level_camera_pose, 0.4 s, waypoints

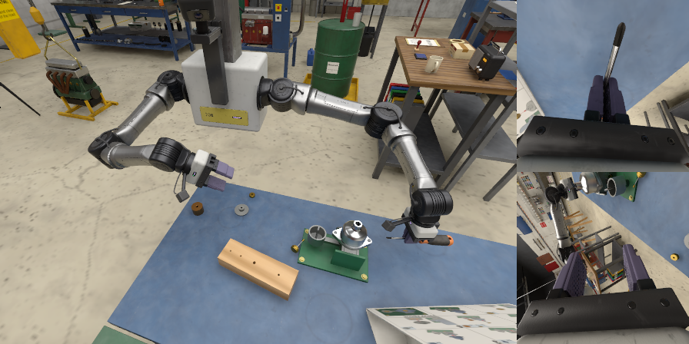R -108 495 494, 87 49 -6, -49 87 3, 52. L 474 699 414, 7 100 -4, 6 3 100, 5. Base. Camera 787, -2 69 73, 100 2 0
R473624374587549494451587503052 L619675353507600496506503600005 B500500500

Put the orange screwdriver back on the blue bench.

R473624374586551494449586503052 L626688352514599495531500595000
